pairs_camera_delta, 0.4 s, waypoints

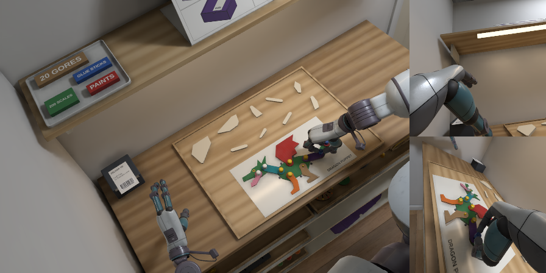R 424 53 1541, 15 54 83, -96 -12 25, 3, tips 24 40 133, 27 72 135, 9 54 86. L -103 205 1375, -2 -54 84, 54 70 46, 119, tips 22 14 152, 30 -130 154, 6 -130 154. Base. Camera 1402, -16 -54 -83

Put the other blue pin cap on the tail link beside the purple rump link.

R: position x=+1 y=+3 z=+5 grip=-3 thumb thumb_x=+0 thumb_y=+2 thumb_z=-1 index index_x=+0 index_y=-2 index_z=-1 middle middle_x=+0 middle_y=+0 middle_z=+1 | L: position x=+0 y=+0 z=+0 index index_x=+0 index_y=+0 index_z=+0 middle middle_x=+0 middle_y=+0 middle_z=+0 | base forward=+0 left=+0 turn_left=+0.0
